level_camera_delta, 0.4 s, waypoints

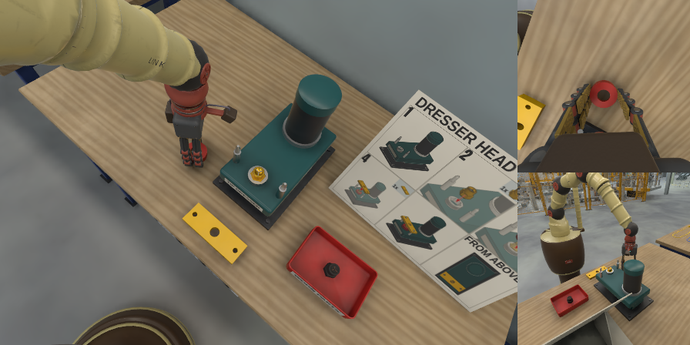R -77 630 360, 0 100 1, 5 -1 100, 54. Camera 1514, 12 89 43, 99 -13 0

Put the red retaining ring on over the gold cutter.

R507416464500479500490
